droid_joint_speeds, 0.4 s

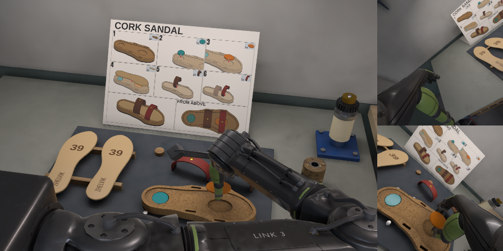R joints 73 74 -86 117 50 -53 51, 474 -312 80, 3 0 -100, 100 7 3, 34, tips 15 21 124, 24 70 125, 7 70 126, -10 42 58, -22 40 52. L joints -2 107 17 125 88 -64 44, 409 340 269, 0 0 -100, -100 0 0, 96, tips 15 12 123, 21 -106 124, 4 -106 125, -13 -107 122, -28 -104 102. Torso joints 410. Base. Camera -274 -358 790, 80 12 -59, 16 -99 1

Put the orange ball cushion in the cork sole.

[-0.14, 0.02, -0.04, 0.06, -0.28, -0.02, 0.31, 0.80, 0.000, 0.000, 0.000, 0.000, 0.000, 0.000, 0.000, 0.000, 0.000, 0.000, 0.000, 0.000, 0.000, 0.000, 0.000, 0.00, 0.00, 0.00, 0.00, 0.00, 0.00, 0.00, 0.00, 0.000, 0.000, 0.000, 0.000, 0.000, 0.000, 0.000, 0.000, 0.000, 0.000, 0.000, 0.000, 0.000, 0.000, 0.000, 0.000, 0.000, 0.000, 0.000]
